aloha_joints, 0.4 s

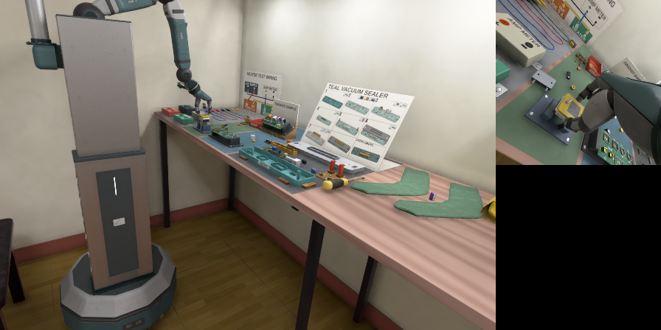R joints 89 60 113 -31 -1, 80 -507 91, -1 -1 -100, 3 -100 1, 25, tips 15 19 124, 15 73 125, 6 45 63. Torso joints 936. Base. Camera -1398 152 428, 78 -51 -36, -53 -85 6
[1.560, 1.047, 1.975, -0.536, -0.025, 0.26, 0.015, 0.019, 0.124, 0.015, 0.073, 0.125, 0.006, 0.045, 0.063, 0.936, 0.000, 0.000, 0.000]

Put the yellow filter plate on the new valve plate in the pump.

[1.560, 1.060, 1.967, -0.540, -0.024, 0.10, 0.016, 0.029, 0.122, 0.016, 0.062, 0.123, 0.006, 0.045, 0.063, 0.936, 0.000, 0.000, 0.000]
